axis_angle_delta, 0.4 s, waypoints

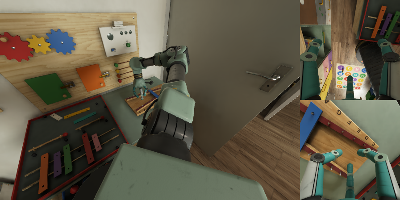R 268 -637 90, -13 12 -98, 50 87 5, 44, tips 0 -30 147, 26 15 146, -25 15 146. L 578 117 274, 0 0 -100, 0 -100 0, 142, tips 0 82 147, 71 -41 147, -71 -41 147. Base. Head -75 41. Camera 47 -84 578, 20 -72 -66, -96 -27 0

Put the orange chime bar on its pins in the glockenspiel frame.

right position: 6.3 8.7 -0.7; rotation: -0.69 -0.40 0.60 2.9; gripper: 4.3; thumb: 0.0 0.0 0.0; index: 0.0 0.0 0.0; middle: 0.0 0.0 0.0
left position: 0.0 0.0 0.0; rotation: -0.70 -0.70 -0.15 0.1
base: 0.0 0.0 0.0
head: 0.1 0.0
